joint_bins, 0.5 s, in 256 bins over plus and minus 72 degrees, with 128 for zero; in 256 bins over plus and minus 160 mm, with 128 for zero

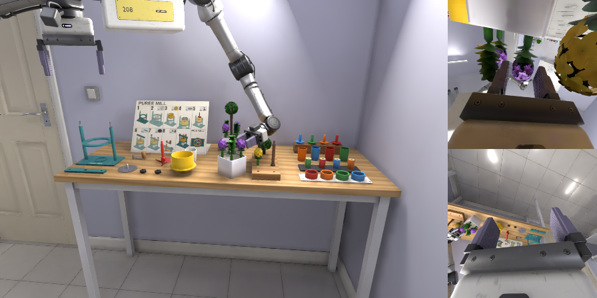R joints 61 43 -65 98 -110 97 -130, 535 -239 477, 0 0 -100, 0 -100 0, 94. L joints -12 36 -18 56 130 -76 -137, 242 345 146, 24 -93 -27, 97 25 0, 46. Torso joints 749. Base. Camera 1245 -190 503, -87 38 -32, 40 92 -1

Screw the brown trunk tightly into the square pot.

128 128 128 128 128 128 128 255 125 148 121 155 121 151 168 98 128 128 128 128
